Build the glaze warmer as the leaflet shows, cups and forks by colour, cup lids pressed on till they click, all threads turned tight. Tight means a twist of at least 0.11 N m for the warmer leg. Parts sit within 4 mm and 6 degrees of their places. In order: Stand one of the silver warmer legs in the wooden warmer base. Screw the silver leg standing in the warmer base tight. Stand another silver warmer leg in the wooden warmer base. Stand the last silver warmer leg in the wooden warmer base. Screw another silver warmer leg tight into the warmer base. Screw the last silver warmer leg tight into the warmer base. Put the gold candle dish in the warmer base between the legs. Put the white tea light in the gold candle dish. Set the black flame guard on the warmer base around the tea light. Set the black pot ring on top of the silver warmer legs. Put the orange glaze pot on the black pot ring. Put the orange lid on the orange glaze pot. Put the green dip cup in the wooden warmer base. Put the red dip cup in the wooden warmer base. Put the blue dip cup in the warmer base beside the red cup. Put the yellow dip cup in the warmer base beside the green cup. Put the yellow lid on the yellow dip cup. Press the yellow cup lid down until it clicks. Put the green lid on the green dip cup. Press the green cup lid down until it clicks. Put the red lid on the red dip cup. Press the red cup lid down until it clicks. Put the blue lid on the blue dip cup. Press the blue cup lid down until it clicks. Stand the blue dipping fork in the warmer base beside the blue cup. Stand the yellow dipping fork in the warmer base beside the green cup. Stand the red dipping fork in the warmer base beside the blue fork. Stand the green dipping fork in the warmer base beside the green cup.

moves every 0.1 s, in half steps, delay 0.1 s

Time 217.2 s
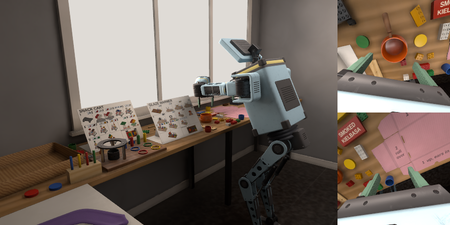C513 R654605822500600500588500547076e731556814 L575611779500600500595500530110e555563704

hold
hold
hold
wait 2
L499520501
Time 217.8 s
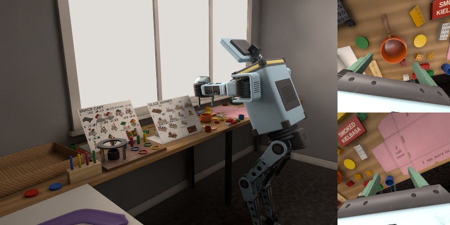C513 R654605822500600500588500547076e731556814 L575612779500600500596500529110e555562705

L499542501
L500564500501498501500
L500578500503498500500
L500578500
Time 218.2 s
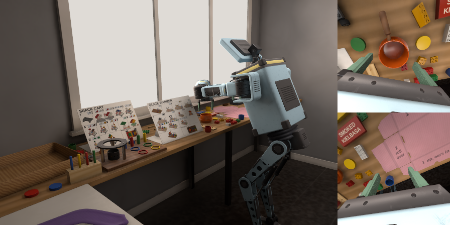C513 R654605822500600500588500547076e731556814 L575622779500600500595500530110e556567705

L500566500
L501548501
L500532500
L500516500
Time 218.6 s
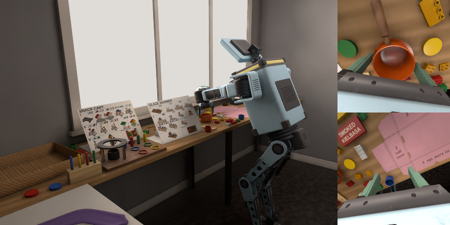C513 R654605822500600500588500547076e731556814 L575635779500600501595500530110e557575704

hold
hold
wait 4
L500500500500500500483
hold
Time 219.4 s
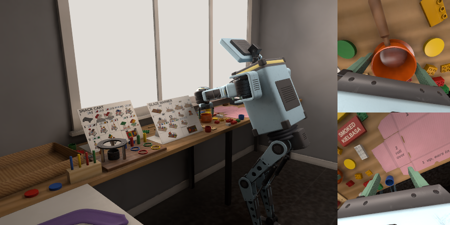C513 R654605822500600500588500547076e731556814 L575637779500600501596500530110e558576704

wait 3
L500500500500500500494
hold
hold
L500480500e494482503
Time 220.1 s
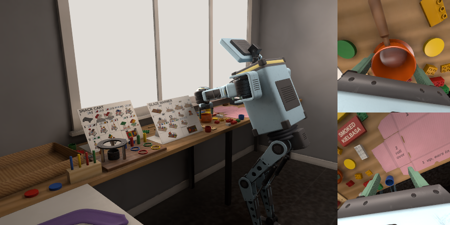C513 R654605822500600500588500547076e731556814 L575637779500600501596500530098e558576704

L500456500500498500500
L499426501500494500500
L499404499500492500500
L499392496500494500500
